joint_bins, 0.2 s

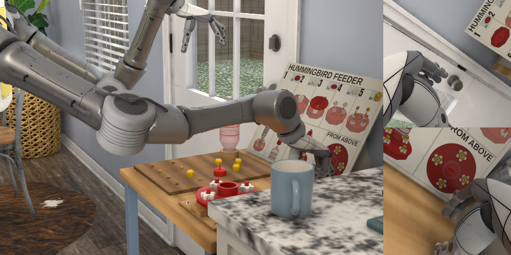R joints 51 41 -43 67 52 -55 17, 822 -323 30, -1 0 -100, 98 22 -1, 50, tips 13 18 134, 25 83 136, 7 84 135, -11 44 71. L joints 54 1 -1 105 -16 -111 -2, 698 212 312, 18 27 -95, -98 3 -18, 104, tips 9 10 133, 25 -112 135, 6 -113 135, -11 -113 131. Torso joints 726. Base. Camera 280 -1519 508, 21 95 -25, 98 -22 -1

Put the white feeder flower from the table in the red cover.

129 130 129 128 130 127 126 122 128 128 128 128 128 128 128 128 128 128 128 128 128 128 128 128 128 128 128 255 128 128 128 128 128 128 128 128 128 128 128 128 128 128 128 128
